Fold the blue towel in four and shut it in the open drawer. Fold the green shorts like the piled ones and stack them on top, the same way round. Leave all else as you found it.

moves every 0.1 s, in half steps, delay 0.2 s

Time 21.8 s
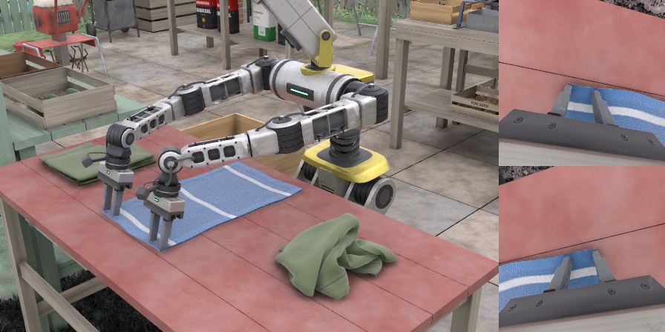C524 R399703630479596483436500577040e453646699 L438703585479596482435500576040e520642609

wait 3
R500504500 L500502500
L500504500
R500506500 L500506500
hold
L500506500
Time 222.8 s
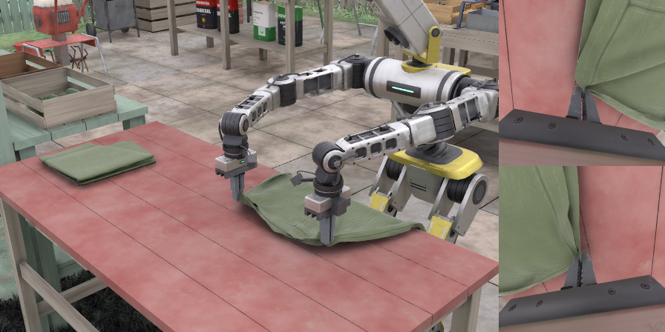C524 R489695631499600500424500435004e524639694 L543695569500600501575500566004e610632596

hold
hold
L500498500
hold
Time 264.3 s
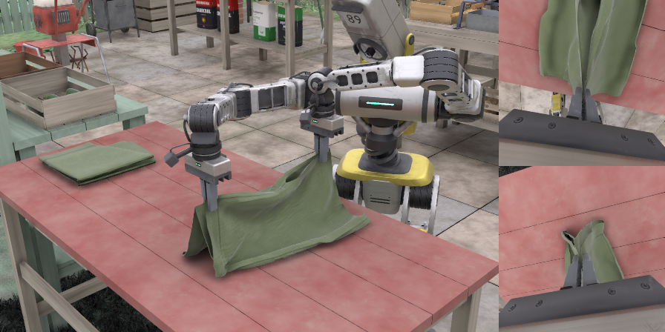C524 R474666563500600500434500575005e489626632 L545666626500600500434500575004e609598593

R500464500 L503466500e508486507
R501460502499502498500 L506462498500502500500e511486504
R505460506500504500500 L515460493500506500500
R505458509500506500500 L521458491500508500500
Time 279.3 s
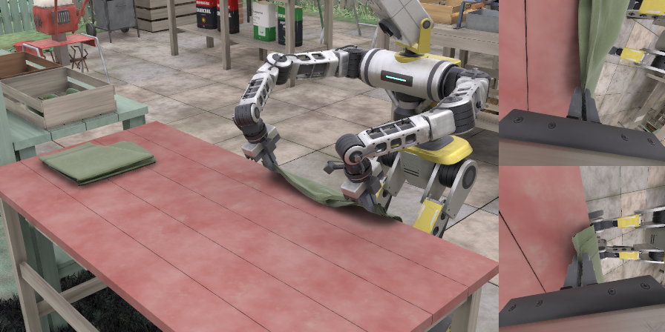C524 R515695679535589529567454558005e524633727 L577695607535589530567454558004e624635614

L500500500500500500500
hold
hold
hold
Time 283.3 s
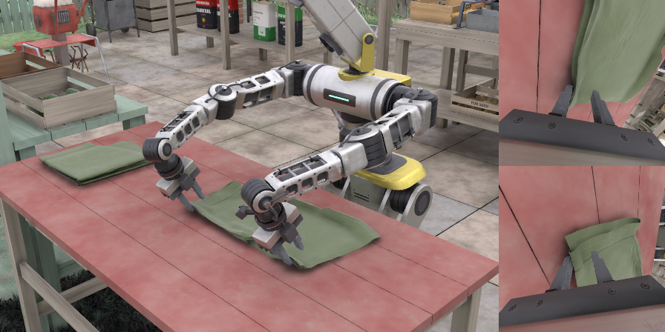C524 R460698630537588531566452558039e479639673 L522698559537588531566452558040e565639577

R478494482487500516500 L479494481489500514500
R479496481487500516503 L479496481489500514503
R478496482489502514500 L478496482487500516500
R479492484489500514504 L478492482487500516504
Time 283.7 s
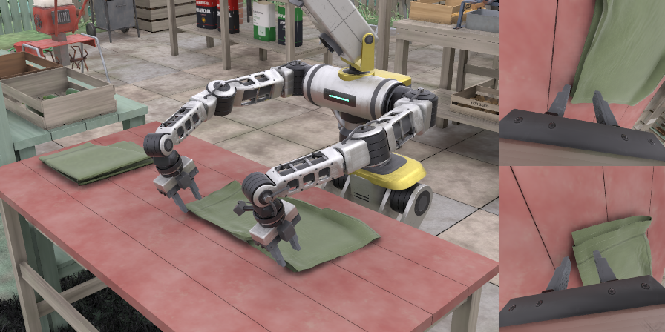C524 R456697627527593523570464561046e477636676 L518697556528593523570464561046e567637575

R483474485485500517500 L483474485487500516500
R487454490485500517504 L490456490485500517504
R489446493485500517500e485448538 L492446493484500518500e544452478
R494450492487500516500 L492450493487500516500
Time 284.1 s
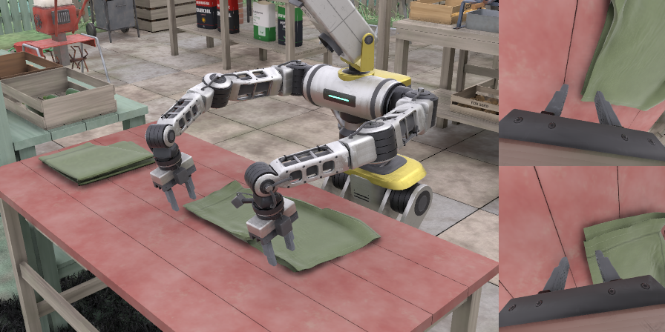C524 R452692624516598513574479564054e474629681 L514692552516598513574479564054e573632571

R496470495492500509500 L493470495493500511500
R499490498 L497490497
hold
hold
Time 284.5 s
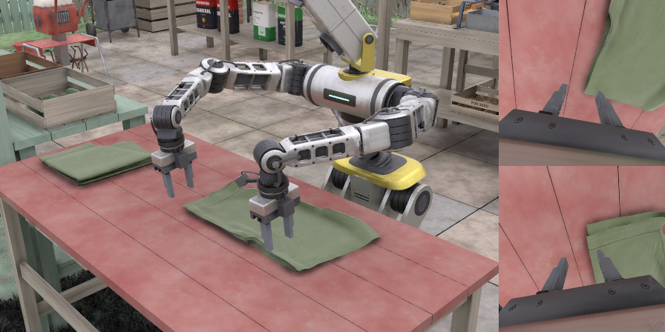C524 R451685623508599507575489565054e472623686 L513685551507599507575490565054e578626569

hold
hold
hold
R501502502 L501502502
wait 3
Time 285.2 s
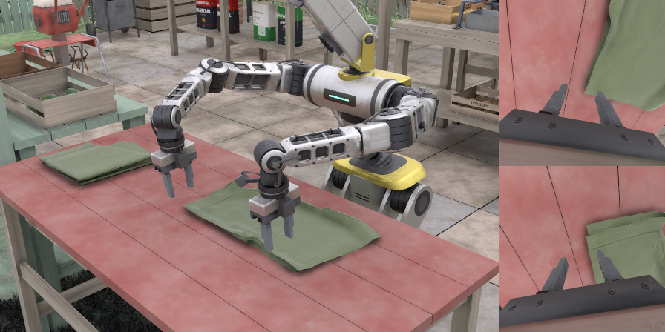C524 R451685623508599507575489565054e472623686 L513685552508599507575490565054e578626569

R501488502498492501500 L500488513499490498500
R502476506498482501500 L499476527497482500503
R502470509497478500500 L496472537497478503500
R503472507496476501503 L497474541498476501500
R503474507497476503500 L498474545498476501500
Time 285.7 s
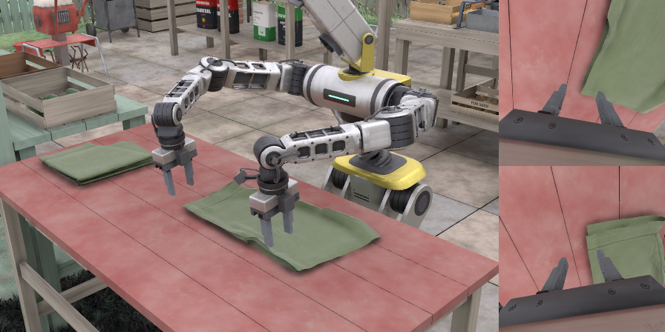C524 R451682624507600507569490572054e472621688 L513681555507600506569491572057e580623569

R503474507498476501500 L496474549497476500500
R503476510497476500500 L497478554497476500500
R504478512497476500500 L496478559498476501500
R504480512498476501500 L496478562498476501500e502476506
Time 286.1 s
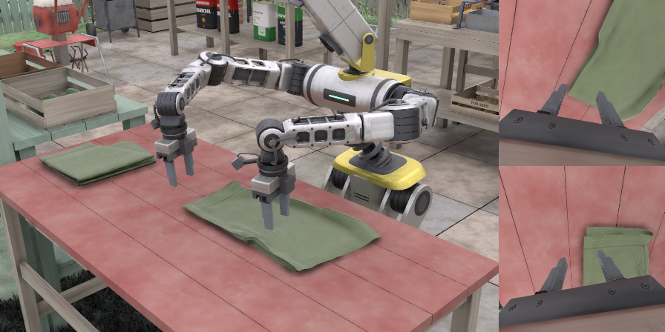C524 R452676625505600506554492584057e471618692 L512676566506600505554493584057e581620569

R506480511498476501503 L497480567498476501503e499474508
R506480513497476500500e498484520 L497482572498476501500e495478509
R507482515497476500500 L496484575498476501500e490480510
R507484515498476501500 L496484578498476501500e486478514
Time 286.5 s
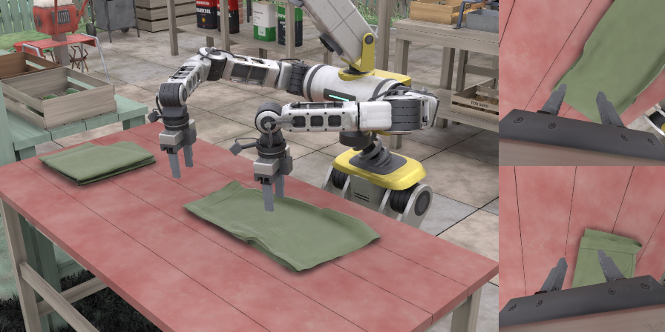C524 R453671628504600505538494592060e470615696 L512671580504600504538495592060e581615570

R506488513498476501500 L496488581498476501500
R504488515498478501500 L495488583498476501500
R507488515497478500500 L495490586498476501500
R508490517497478500500 L495490586498478501503
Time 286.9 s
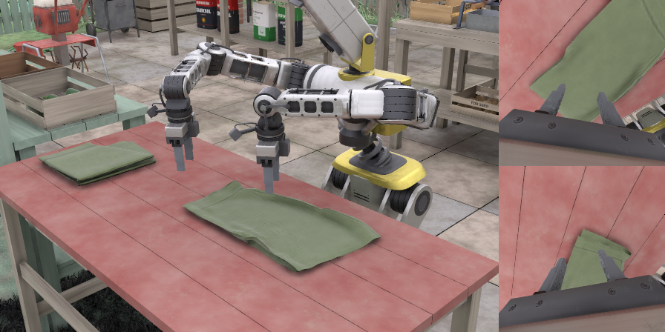C524 R454668631502600504520496598060e469613700 L511668598502600503521497598060e578610574

R508492517498478501503 L495492586500478500500e467476532
R508494517498480501500 L496494588500480500500e466472538
R508494517497480500500 L496496588498480501500
R505496516497482500500 L497496585498480501500
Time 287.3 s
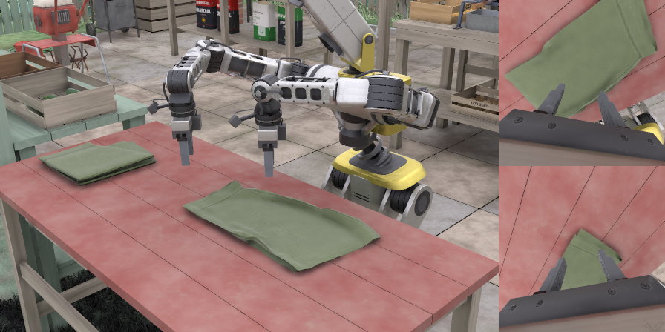C524 R456666635501600502504498600063e468612705 L510666617501600502504498600063e571605581

R507496515498482501500 L495496583498482501500
R507498515498482501500 L496498581498484501500
R507498515498484501500 L496498578498484501500
R506498513498486501500 L497500572500484500500
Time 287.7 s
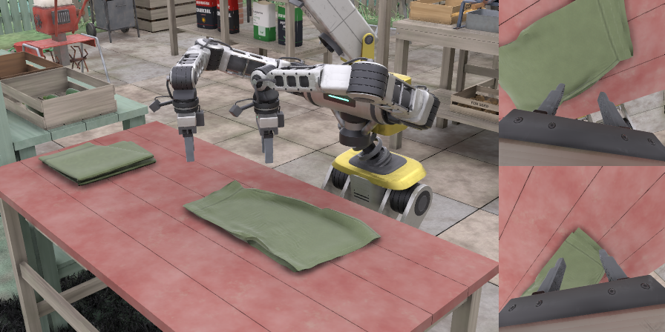C524 R458665638500600501489499599063e468613710 L510665636501600500490500599063e563601590

R506500511500488500500 L496500562500488500500e475486546
R502500506500494500500 L497500538500494500500
R501500502
hold
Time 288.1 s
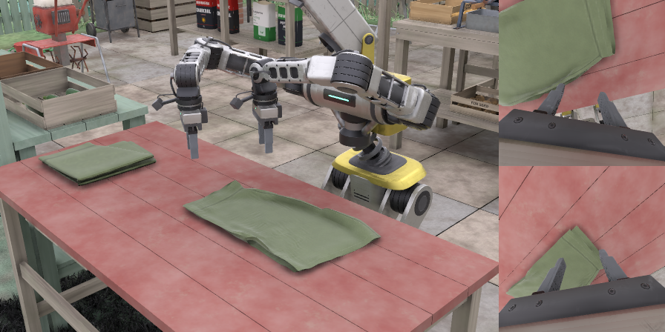C524 R459665641500600500479500598063e467613713 L509665651500600499480501598063e558598600

hold
B499500501
B499500508
B498500521
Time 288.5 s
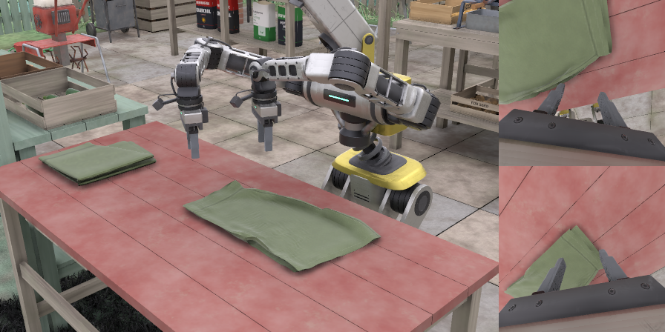C524 R459665641499600500479500598063e467613713 L509665651501600500479500598063e558598600

L500500497500498500500 B496500536
R502500499500498500500 B495500548
B494500559
R500500497 L502500499 B493499566
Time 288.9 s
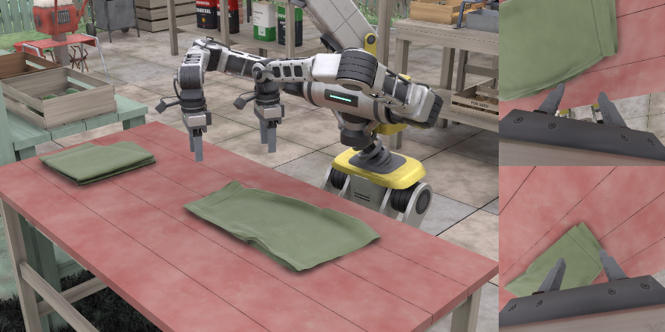C524 R464665632500600500471500596063e466613702 L513665646501600500471500596063e568598598

L502500499 B493499570
B493500571
B493500569
B493500563
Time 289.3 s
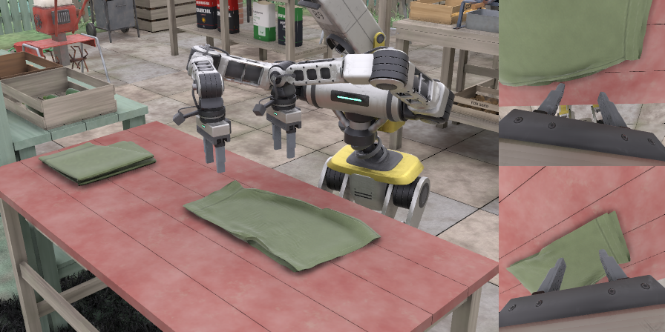C524 R480665611500600500452500588063e468613679 L525665635501600500452500588063e589598599

B494499553
B496499541
R498500501 B498500528
R498500501 L498500501 B499500514
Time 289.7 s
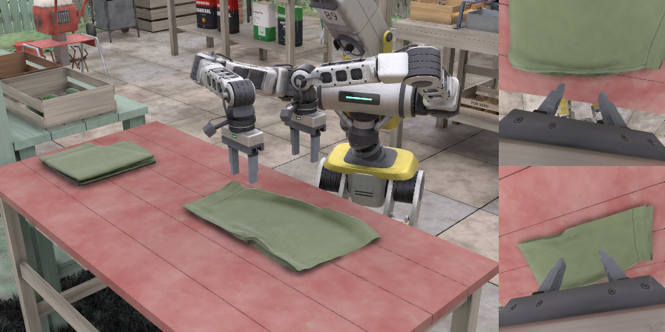C524 R497665595500600500437500577063e472613661 L537665627500600500437500577063e605598603

R497500503 L498500501
Re500494503
hold
hold
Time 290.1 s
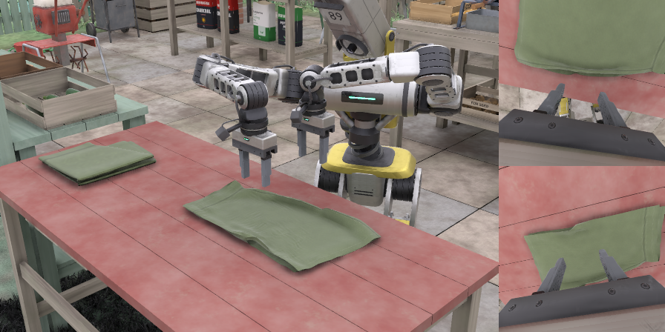C524 R500665593500600500434500575063e473612659 L539665626501600500434500575063e607598604

R502500499
hold
hold
R500512497500500500503 L497512497500500500503
R499524496500500500504 L497524493500500500504
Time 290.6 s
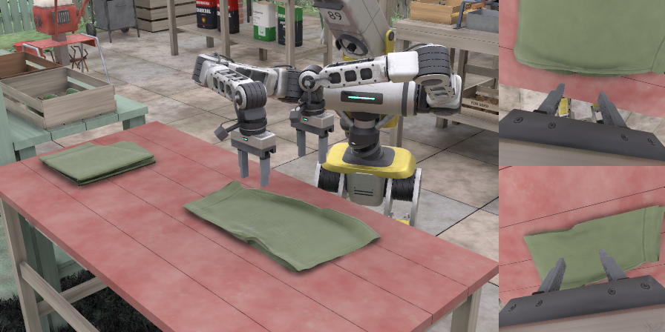C524 R500665592500600500434500575063e473612659 L539665626501600500434500575063e607598604

R501532494 L495530491
R501534494 L495532491
R501536494 L495534491
R501538494500502500504 L495536491500502500504
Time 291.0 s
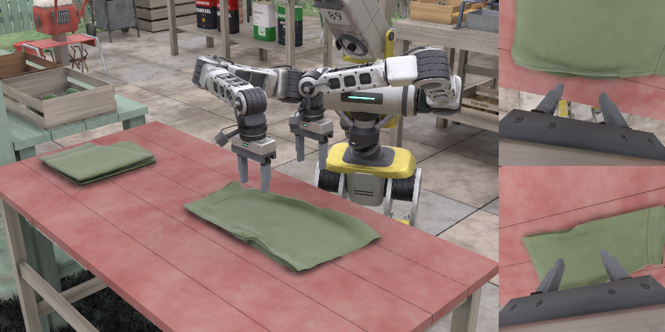C524 R500670591500600500434500575067e473615658 L538670624501600500434500575067e605602602

R501540494 L497538493
R500540497 L497542493
R500542497 L495542494e492516496
R499542496502500499503 L496542495500500503503e493512498
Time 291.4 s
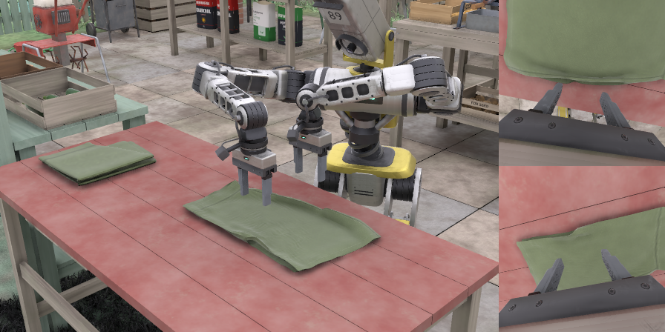C524 R500679590500600500434500575071e472619656 L538679622501600500434500576071e603606601

R500542497 L497540497
R499542498500500500500e501514494 L499540496500500500500
R499540498e500510497 L497540497
R499538498 L499538498
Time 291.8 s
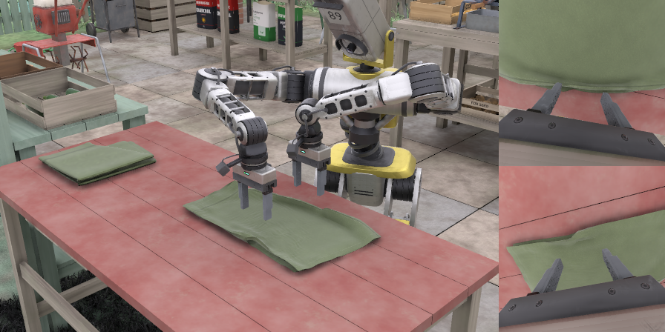C524 R500688590500600500434500575074e472623655 L537688621500600500434500576074e601610600

R500536500 L499536498
R500534500 L499534498
R500532500 L497532500
R500526500 L499526498
